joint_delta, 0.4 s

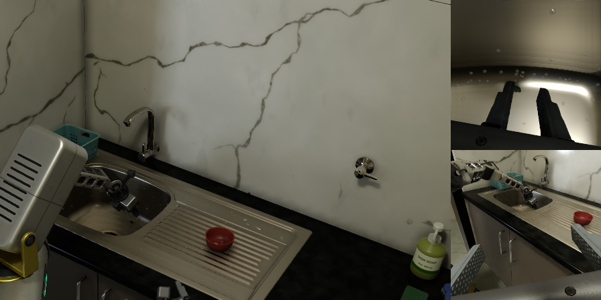R joints 42 29 -8 121 -68 83 -40, 348 -67 1080, -8 97 -22, 96 14 26, 110. L joints 22 87 -55 60 -85 30 13, 356 748 733, 39 36 -85, 63 -78 -4, 30. Torso joints 314. Camera 223 -1062 2021, 21 85 -48, 98 -19 10

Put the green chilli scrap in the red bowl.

L506405512369528480408500
